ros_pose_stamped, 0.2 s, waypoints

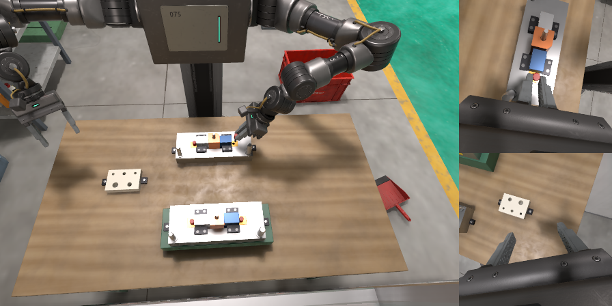R 478 -415 195, 44 25 -86, 49 -87 0, 80. L 436 132 97, -1 -52 -85, -100 1 0, 12. Camera 926 38 836, -49 7 -87, 7 100 3
right_pose: {position: {x: 0.4779, y: -0.4150, z: 0.1945}, orientation: {x: -0.934, y: -0.244, z: -0.251, w: 0.066}}
right_gripper: {position: 0.0795}
left_pose: {position: {x: 0.4363, y: 0.1319, z: 0.0970}, orientation: {x: 0.678, y: -0.683, z: 0.190, w: 0.194}}
left_gripper: {position: 0.0120}

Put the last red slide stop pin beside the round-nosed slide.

right_pose: {position: {x: 0.4776, y: -0.4150, z: 0.1945}, orientation: {x: -0.934, y: -0.245, z: -0.252, w: 0.066}}
right_gripper: {position: 0.0791}
left_pose: {position: {x: 0.4365, y: 0.1278, z: 0.0938}, orientation: {x: 0.678, y: -0.683, z: 0.191, w: 0.194}}
left_gripper: {position: 0.0000}
